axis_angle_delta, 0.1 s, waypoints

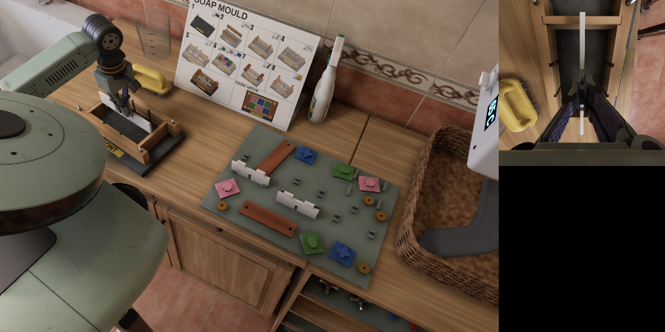R 511 292 109, 0 1 -100, -100 1 0, 5. Base. Camera 71 -371 911, 50 27 -82, 56 -82 7

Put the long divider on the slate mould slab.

position: 0.0 0.0 -0.6; rotation: -0.62 -0.24 0.74 0.7; gripper: 0.0
base: 0.0 0.0 0.0
